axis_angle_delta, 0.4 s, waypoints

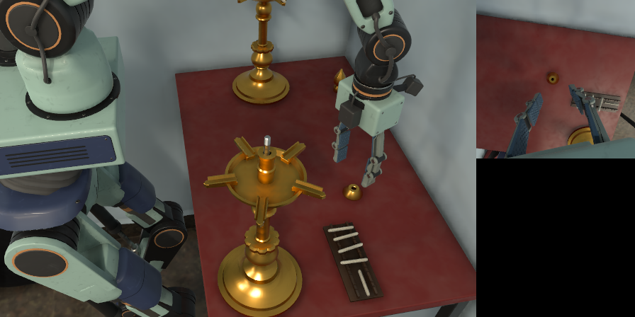R 514 -79 825, 3 2 -100, 40 -92 0, 66. Base. Camera 193 -650 1466, 12 69 -71, 99 -17 0

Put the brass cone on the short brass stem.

position: 1.9 1.3 -6.6; rotation: -0.55 0.81 -0.22 2.3
base: 0.0 0.0 0.0
